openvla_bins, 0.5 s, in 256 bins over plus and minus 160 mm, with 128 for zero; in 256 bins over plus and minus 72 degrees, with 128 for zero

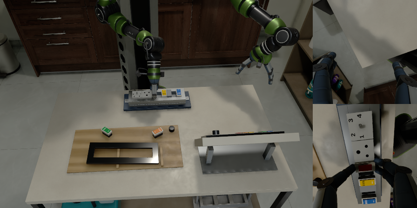R -11 -58 1294, 0 68 73, -3 -73 68, 40, tips 0 -28 145, 12 29 146, -12 29 146. L 451 -130 1232, 2 70 72, -90 -30 32, 126, tips 0 75 145, 12 -74 147, -12 -74 147. Base. Camera 1762, -2 -70 -72

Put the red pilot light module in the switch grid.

127 114 117 131 128 128 111 128 112 130 128 142 130 128 142 130 128 128 128 128 128 128 255 128 128 128 128 128 128 128 128 128 128 128 128
